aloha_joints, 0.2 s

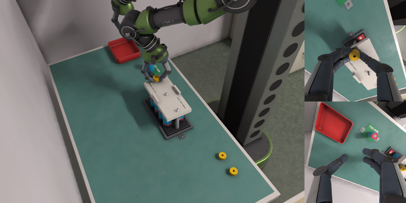R joints 1 -20 103 -36 -62 -115, 363 -285 904, 0 0 -100, -58 82 0, 35, tips 0 -26 145, 12 26 146, -12 26 146. L joints -45 16 52 5 -107 8, 344 -50 835, 1 0 -100, -80 60 -1, 17, tips 0 17 145, 12 -17 146, -12 -17 146. Torso joints 829. Base. Camera 635 618 1557, -24 -60 -76, -90 43 -6
[-0.780, 0.284, 0.905, 0.081, -1.871, 0.136, 0.13, 0.000, 0.017, 0.145, 0.012, -0.017, 0.146, -0.012, -0.017, 0.146, 0.025, -0.354, 1.805, -0.626, -1.078, -2.011, 0.28, 0.000, -0.026, 0.145, 0.012, 0.026, 0.146, -0.012, 0.026, 0.146, 0.829, 0.000, 0.000, 0.000]

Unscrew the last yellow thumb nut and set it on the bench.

[-0.675, 0.219, 0.998, 0.466, -1.742, 0.720, 0.02, 0.000, 0.007, 0.141, 0.012, -0.009, 0.144, -0.012, -0.011, 0.145, 0.025, -0.354, 1.805, -0.626, -1.078, -2.012, 0.28, 0.000, -0.027, 0.145, 0.012, 0.026, 0.146, -0.012, 0.026, 0.146, 0.829, 0.000, 0.000, 0.000]
